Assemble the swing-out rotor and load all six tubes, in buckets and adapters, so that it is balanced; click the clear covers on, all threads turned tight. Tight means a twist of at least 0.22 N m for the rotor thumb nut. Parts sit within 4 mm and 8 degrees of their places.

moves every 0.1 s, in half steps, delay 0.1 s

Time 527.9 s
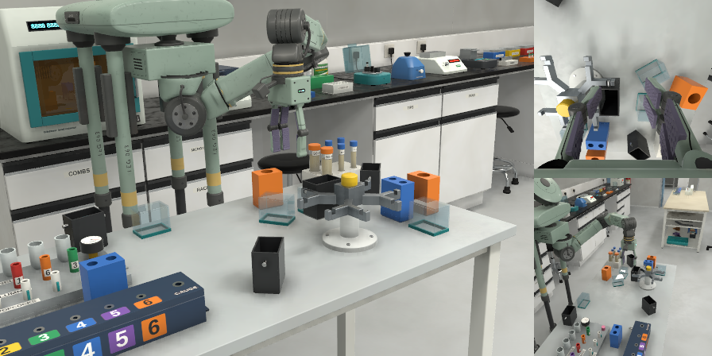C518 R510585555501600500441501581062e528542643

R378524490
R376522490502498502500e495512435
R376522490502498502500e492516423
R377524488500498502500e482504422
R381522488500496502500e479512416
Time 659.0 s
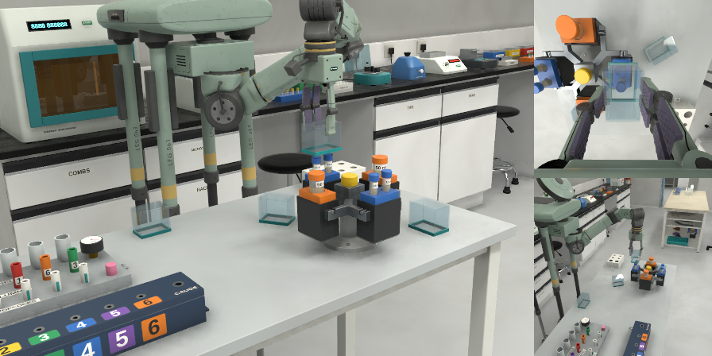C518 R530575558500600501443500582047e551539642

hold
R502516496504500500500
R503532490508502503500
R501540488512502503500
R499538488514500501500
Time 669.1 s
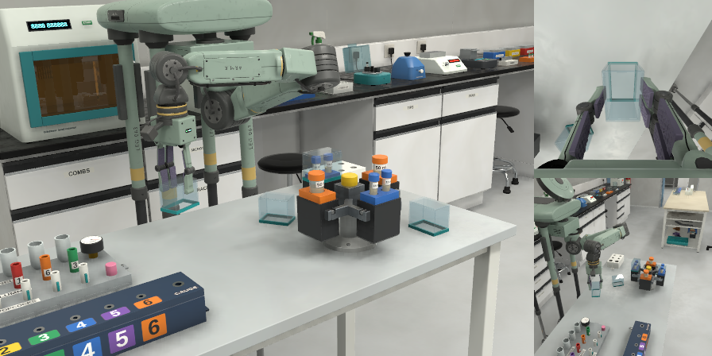C518 R455602555499600500415499553047e533550600

R600450460500450498500e527482542
R598452460500452498500
R598450458500452498500
R598450460498450498500
R600450458498450498500
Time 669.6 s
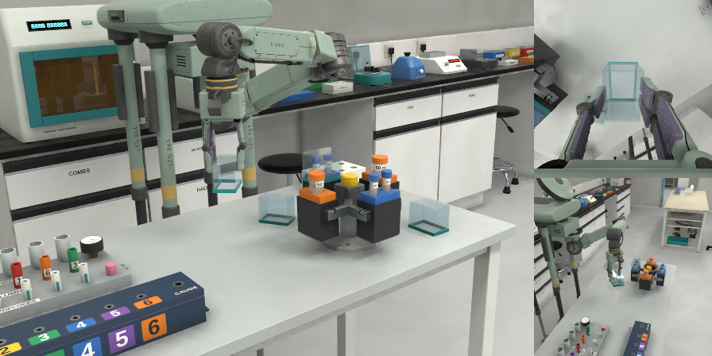C518 R482588544500600501400499509047e540544612

R598450458500452500500
R598452458500450500500
R598456458498452498500
R600466458498452496500
R589482463500458498500
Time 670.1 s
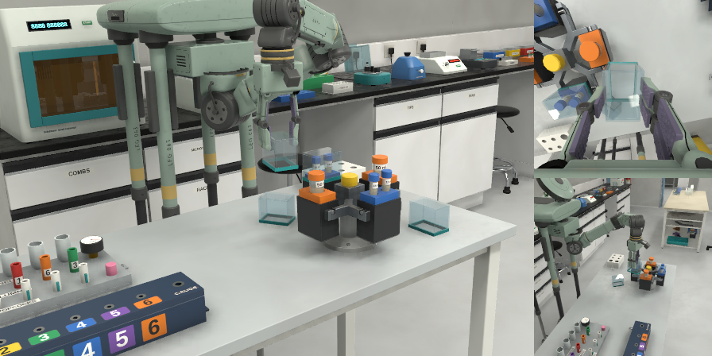C518 R510575533499600500408499462047e539539615

R564504473500472498500
R536524483498486498500
R513522491
hold
hold
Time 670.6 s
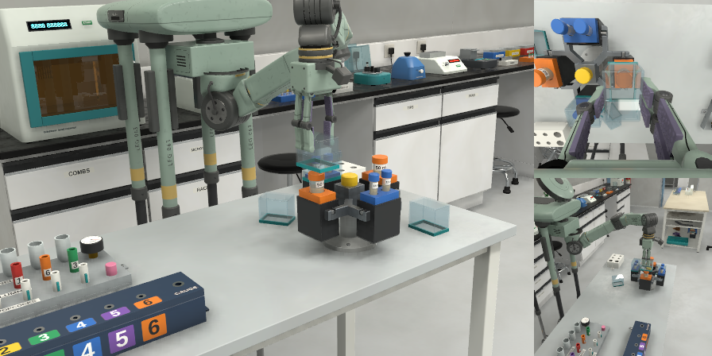C518 R526576527500600500419500441047e539540613

hold
R496516498504500498500
R495532494508500497500
R495540490510500495500
R497540490512500495500
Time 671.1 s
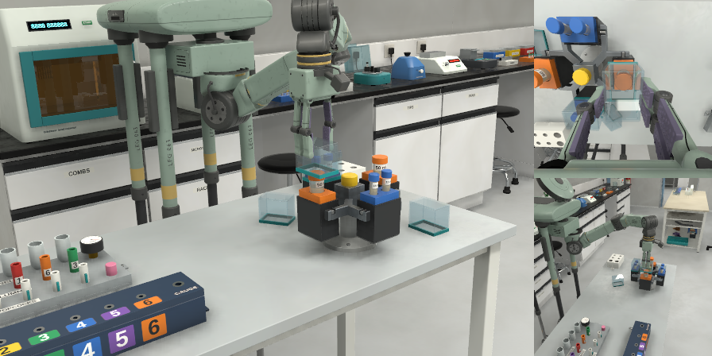C518 R525579527501600503419503442047e538541611

R497530492510500495500
R497520494508500495500
R498512498
R500508500
R502506502
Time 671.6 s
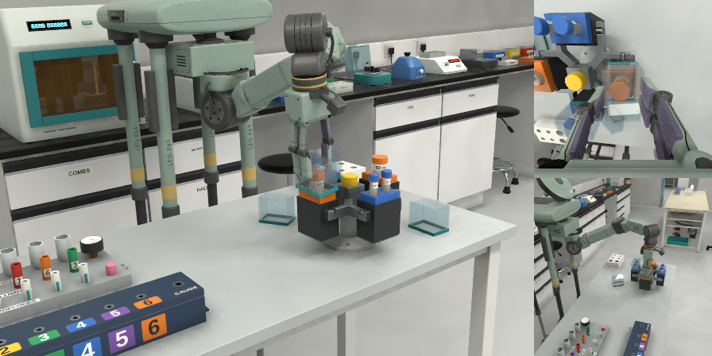C518 R524586525506599512419511442047e535544605

R501502506500500502500
R501500506
R501500506
R502502504498500502500
R504502504
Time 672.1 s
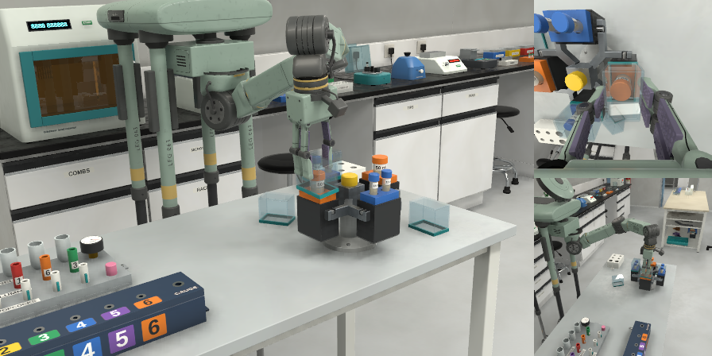C518 R524587526505599511419510442047e536544607

R504506504494500503500
R501508506488500505500
R502508504485500507500
R500506502487500507500
hold
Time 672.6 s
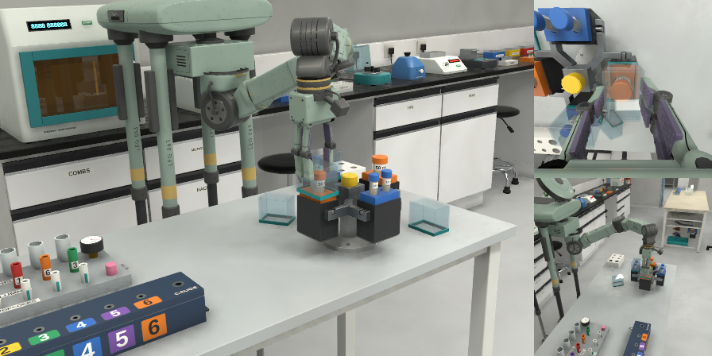C518 R525589527501600503419503442047e541545613

hold
hold
hold
hold
R502506500
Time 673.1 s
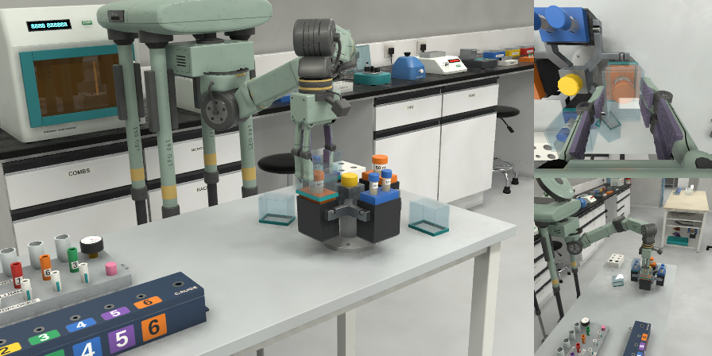C518 R525589527500600500419500442047e543546614

R502512500
R502516500
R500518500
R500524500
R500530500
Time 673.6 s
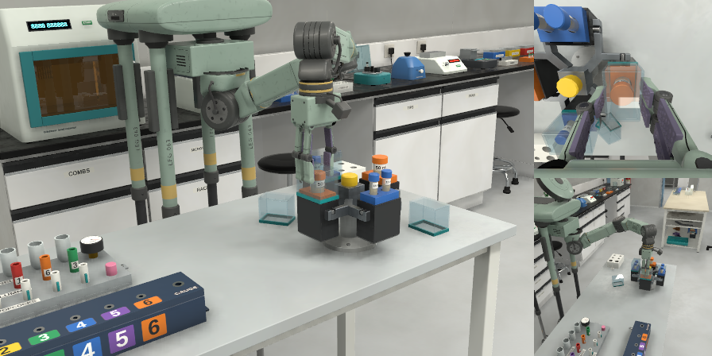C518 R525591527500600499419500442047e543546614

hold
hold
R500518498
R500508500
R500498500
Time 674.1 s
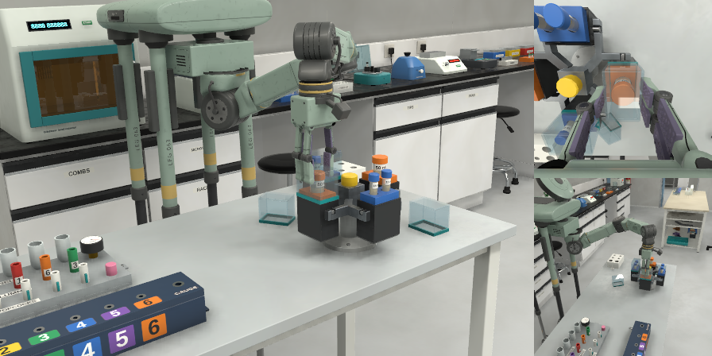C518 R525591527500600500419500442047e543546614

R500492502
R500490502
hold
hold
hold
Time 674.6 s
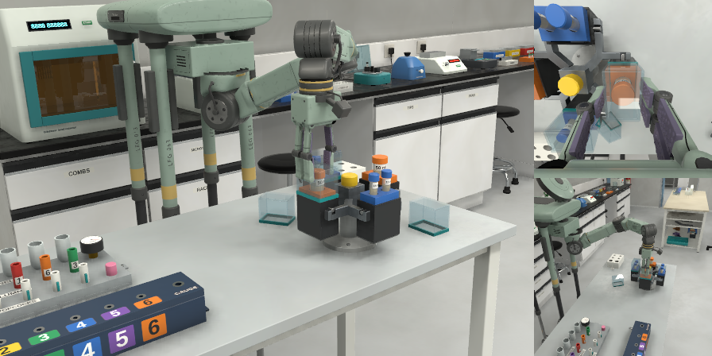C518 R525590528500600500419500442047e543546615

R500502502498500502500
R502508502
R502506502498500502500
R500502500500500500512
hold
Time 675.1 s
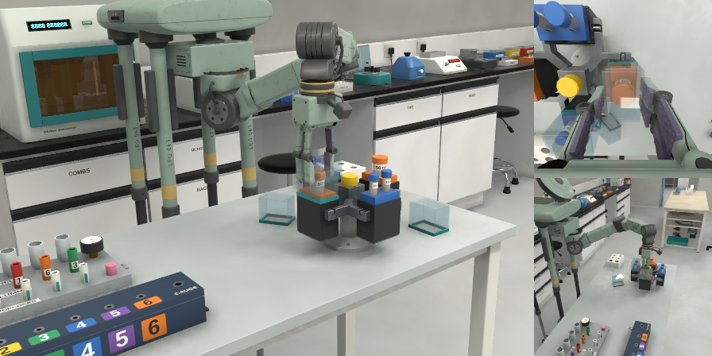C518 R525591528498600499419498442047e544546616

hold
hold
R500496500
R500476500
R502450500
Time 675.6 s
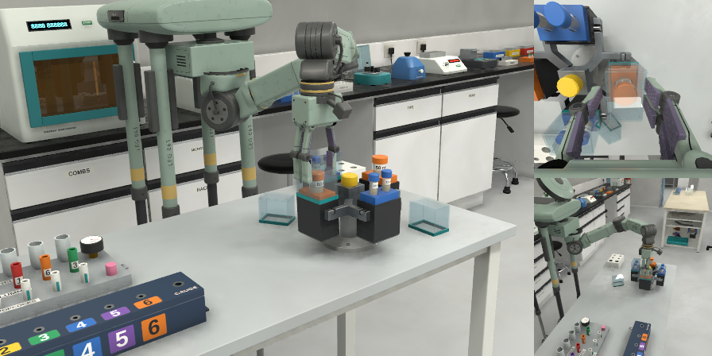C518 R525590528499600499419498442059e544546616

R510418505
R525406510
R560434523500502500500
R594478534500502500503
R611512539
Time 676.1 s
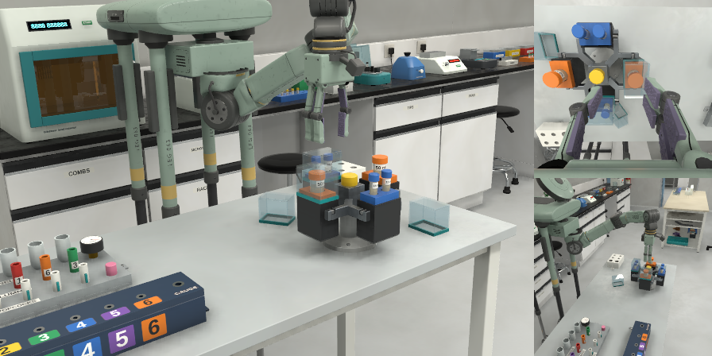C518 R535572532499600499418498442059e540539617

R609530541
R609538541502502498500
R607538541
R607536541
R607538541500500496500
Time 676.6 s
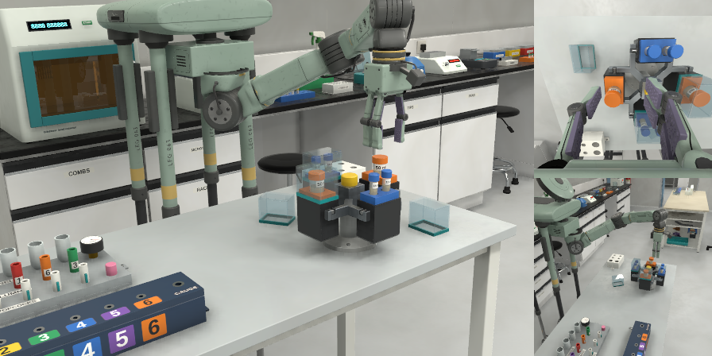C518 R564580544499600500418499443062e549544628

R599552538
R586568531
R562588523
R535596513500502500500
R514582505
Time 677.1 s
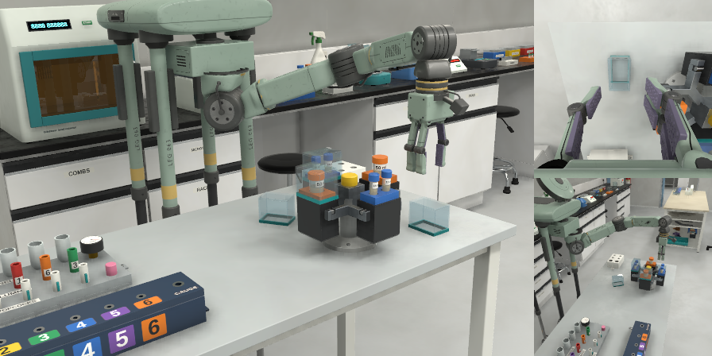C518 R587599552500600500417500443062e556553635

R502556500
R498528500
hold
hold
hold
R500522500
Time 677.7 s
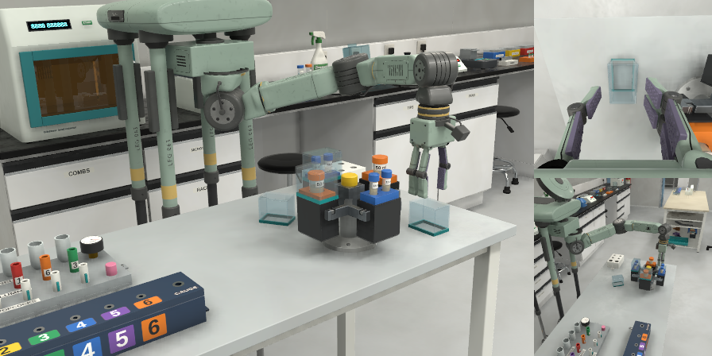C518 R588609553500600500417500444062e558560638

R500544500
R500554502
R500546502
R500526500
hold
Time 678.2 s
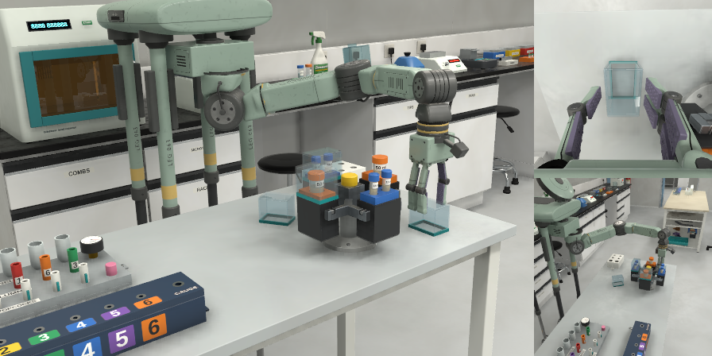C518 R588619553500600500417500444062e560564639

R500500498
R498500500500500500473
hold
R500500500
hold
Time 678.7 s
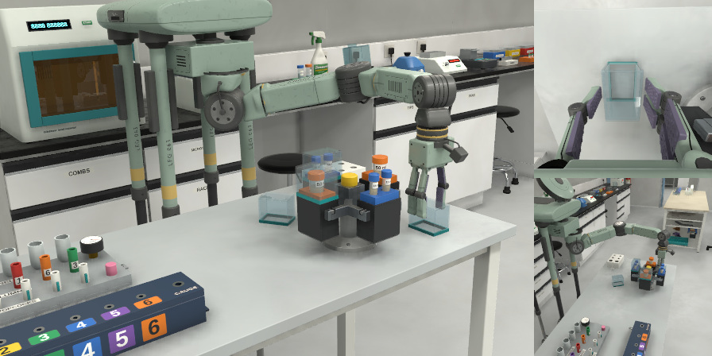C518 R587620553500600500417500444058e560565639

hold
hold
hold
hold
hold
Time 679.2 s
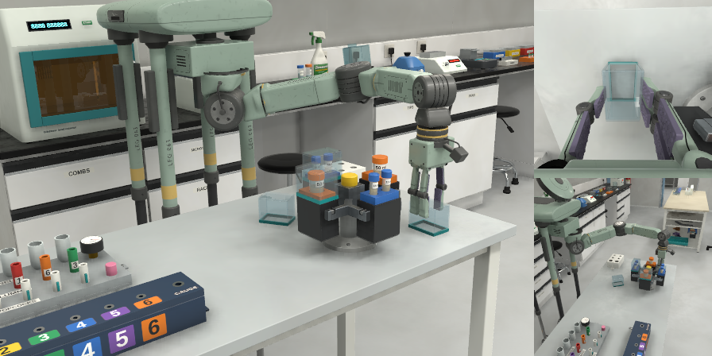C518 R587620553500600500417500444047e560565639

hold
R500474500
R500442500
R500408500
R500388500
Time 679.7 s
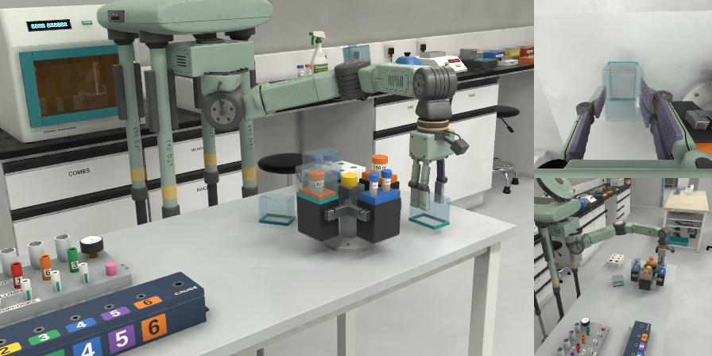C518 R588614553500600500417500444047e559562638

R498374500
R490378501
R462388499
R432406500502498500500
R406440500
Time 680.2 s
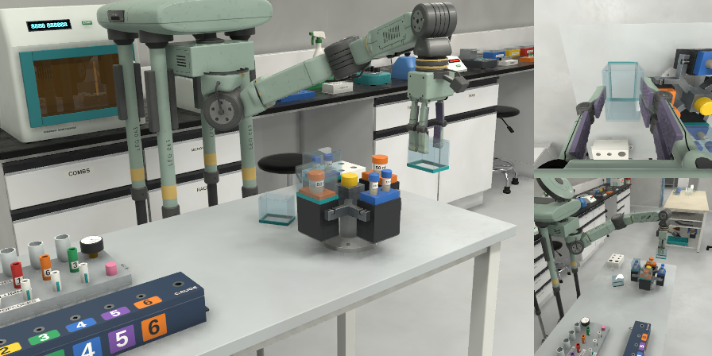C518 R584582553500600499417499444047e553547634

R396472499500498500500
R414498501
R442510501
R472512500
hold
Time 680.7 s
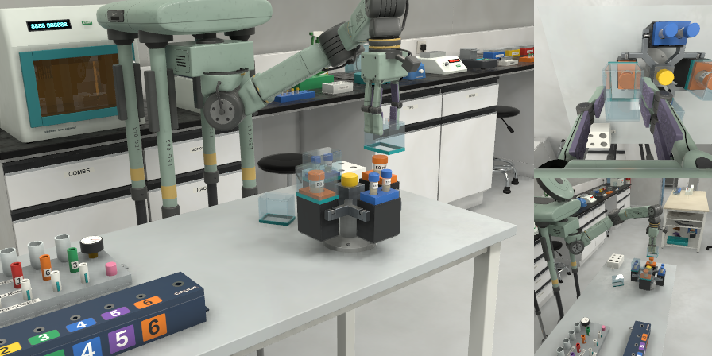C518 R561575553501600500418501443047e551540638

hold
hold
R498516496504500498500
R497532494506500497500
R497540492510500495500
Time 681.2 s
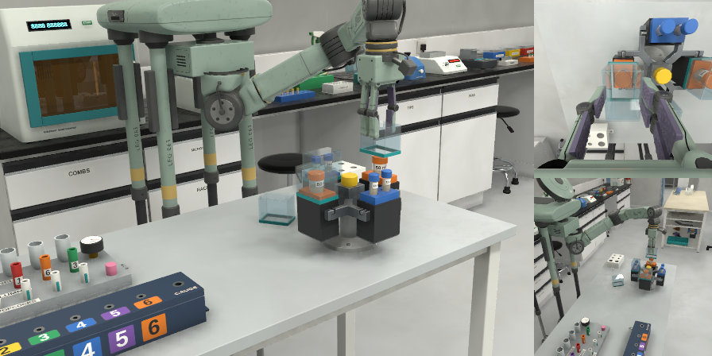C518 R560577552501600501418501443047e551541638

R497540490512500495500
R497532492510500495500
R499522494508500497500
R500512498
R498508498
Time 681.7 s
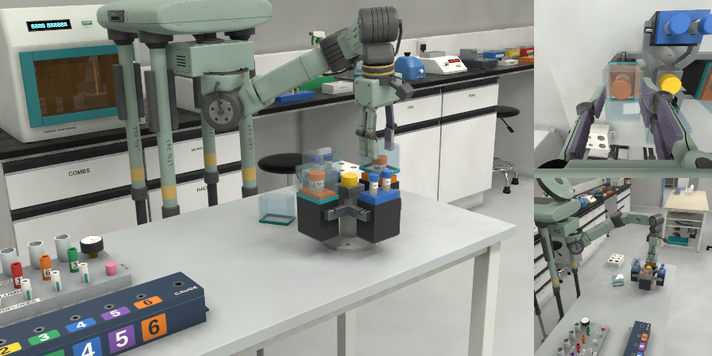C518 R559586550504599510418510443047e550544632

R500504502
R501502506
R503500508
R501500506
R502502502
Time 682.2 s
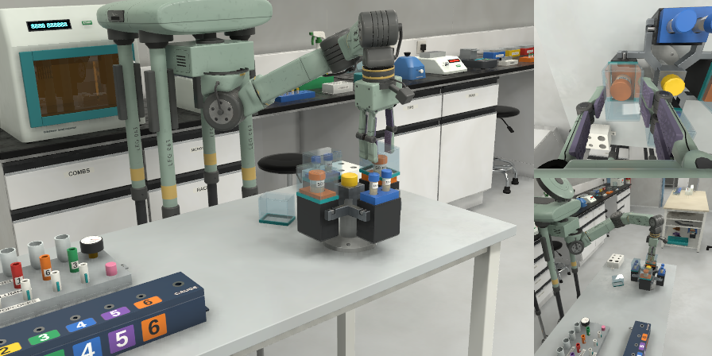C518 R560587551504599511418510443047e551544633

R502504502498500500500
R504506504494500503500
R503508506488500505500
R501508506485500507500
R500506504488500505500
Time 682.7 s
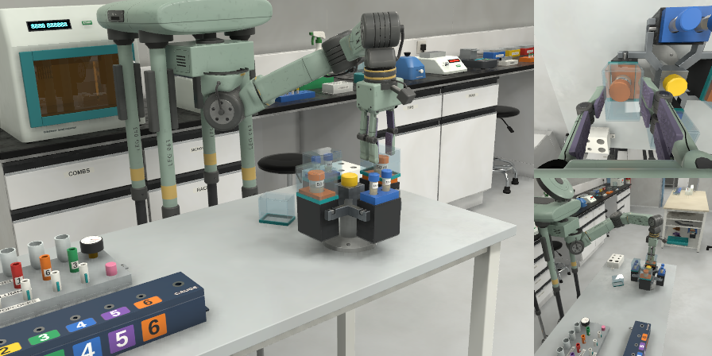C518 R560588552502600506418505443047e553545637

R500504500494500503500
hold
hold
hold
hold
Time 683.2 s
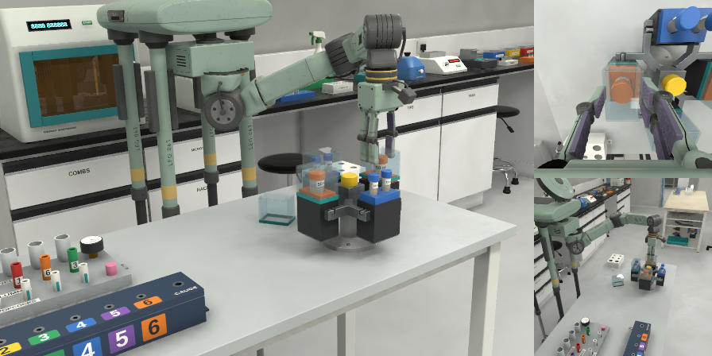C518 R560589552500600500418500443047e554547640

R500504500
R500512500
R500516500e508516503
R500518500e508516503
R500526500
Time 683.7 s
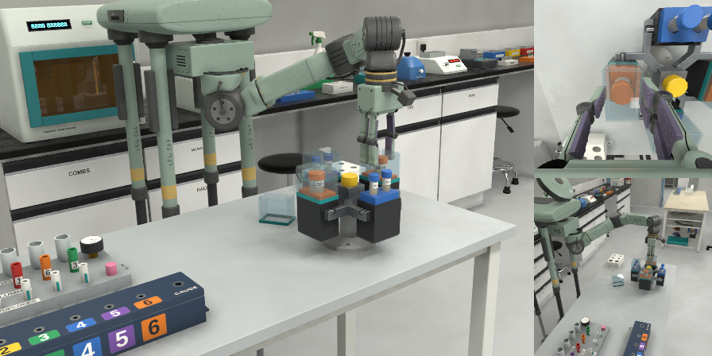C518 R560590552500600500418500443047e555548641

R500530498
hold
hold
R502518500
R502508500
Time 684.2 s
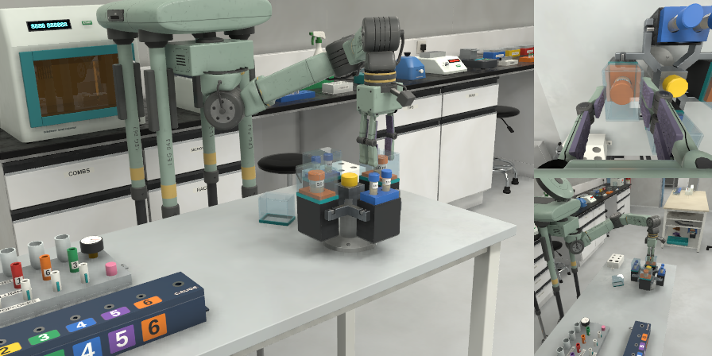C518 R560591552501600500418500443047e555548640

R500500500
R498492500
R498490500
hold
R500496500
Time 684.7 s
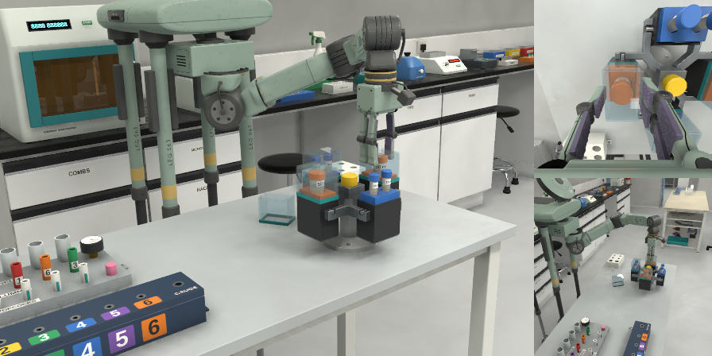C518 R560590552500600500418500443047e555548640

hold
hold
R502504502498500502500
R504508502496500506500
R504506502
R502504500500500502512
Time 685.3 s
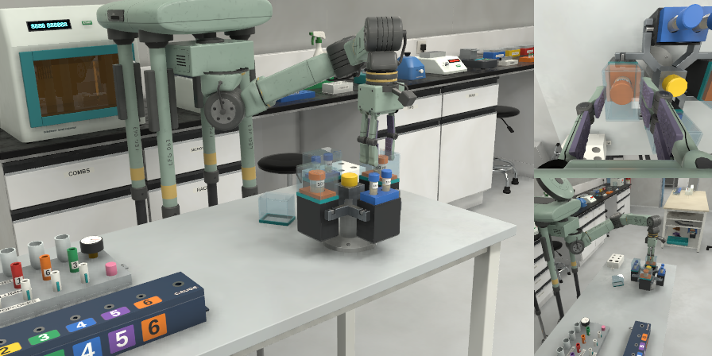C518 R560591552498600498418497443047e556549642

R500502500
hold
hold
hold
hold
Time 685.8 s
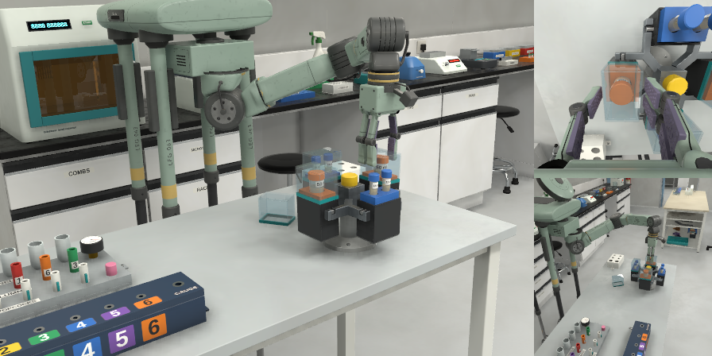C518 R560591553497600498418497443059e556549642

R500498500
R500476500
R498448500500502500500
R492424503500510500500
R485414507500524500500
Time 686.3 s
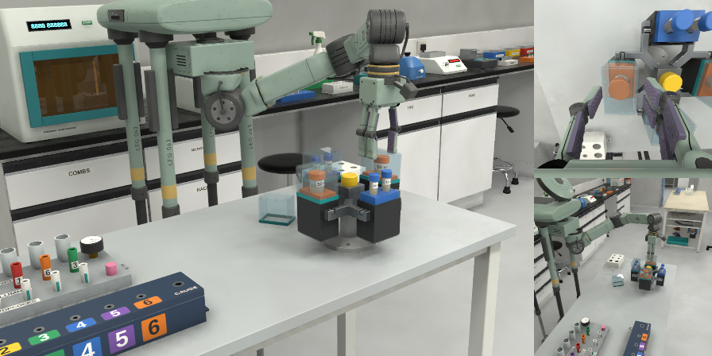C518 R560585553497600498418497443059e555547641

R471432512500544500500
R454458518500562500503
R446488522500570498500
R444506523500570498500
R442516523502572498500
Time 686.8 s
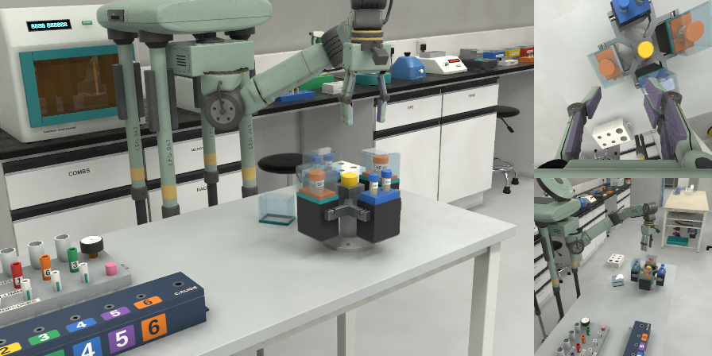C518 R551570556497600499401497484062e552542641

R444518523500568498500
R442520523500570498500
R444520523500570498500
R444518523500570500500
R444518523500568500500e503504510
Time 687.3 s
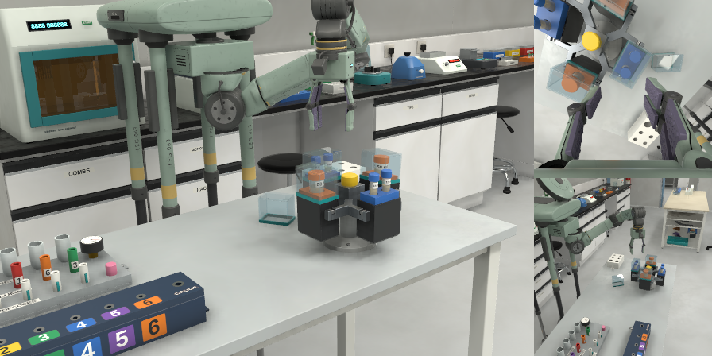C518 R535575563501600500413501550062e555547644

R442520523502570502500e501500508
R442520523502570502500e504510500
R442520521500570502500e502500504
R444522521500570500500e502504500
R448526522502570500500e507522489
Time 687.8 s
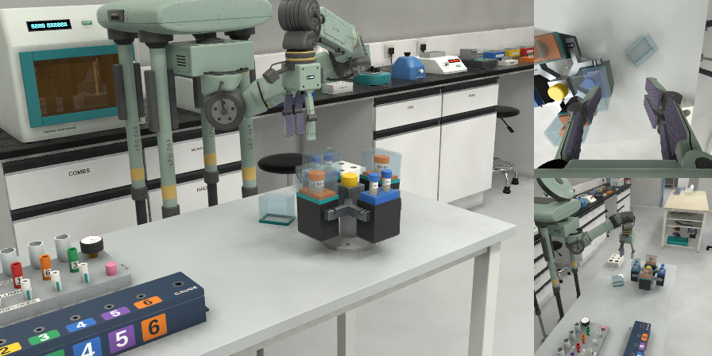C518 R519581569500600500463500593062e556548646

R452536520502570502500e507520493
R460546517502570502500e504514498
R469554513500566500500e508530495
R477574508500546500500e510528501
R488588503500526502500e507516511
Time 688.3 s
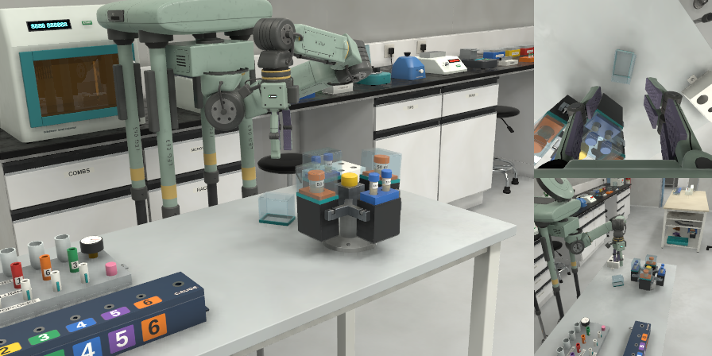C518 R507592574501600500528500596062e558554644

R496578504e507516511
R498556502
R500528500500500500500
hold
hold
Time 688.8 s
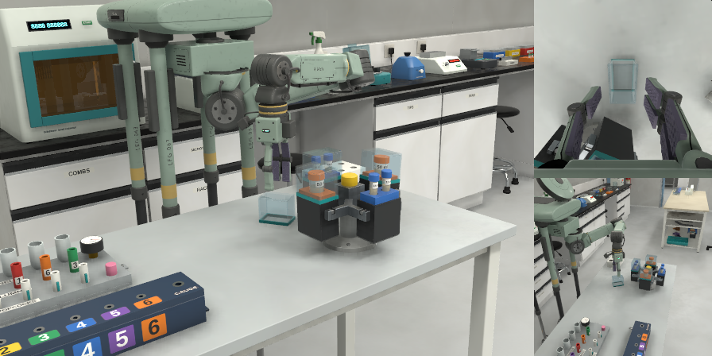C518 R505609574500600500539500592062e560558645

hold
R500522500
R500546500
R500554500
R500546500
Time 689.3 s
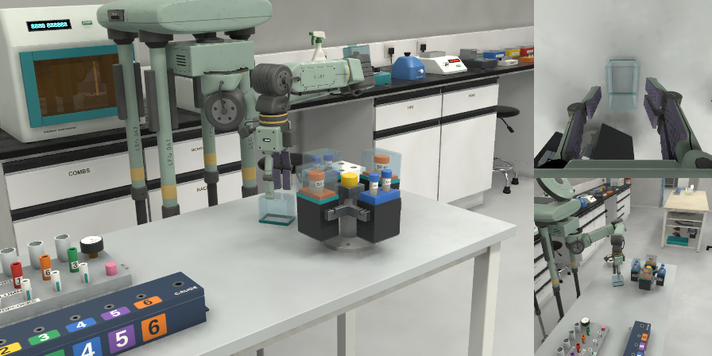C518 R505615574500600500539500592062e560561645

R500526500
R500510500
hold
R500500500500500500473
hold
hold
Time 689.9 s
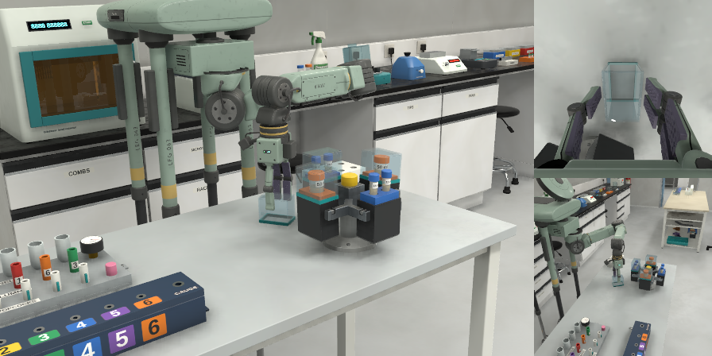C518 R505620574500600500539500592061e561564645

hold
hold
hold
hold
hold
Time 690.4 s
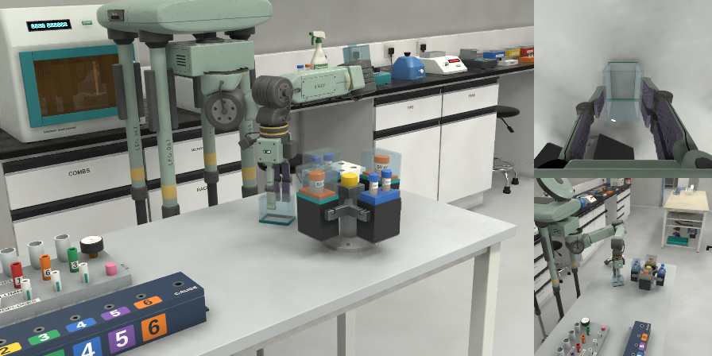C518 R505620574500600500539500592047e561564645

hold
hold
R500476500
R500446500
R500416500
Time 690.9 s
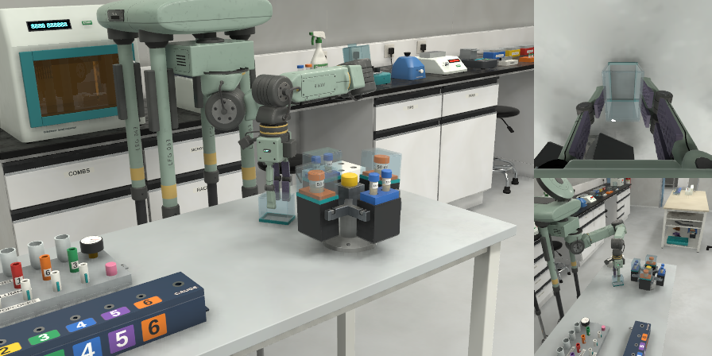C518 R505618574500600500539500592047e561563645

R500394498
R500380498
R502382496500498500500
R513382485500486500500
R527394470502474500500
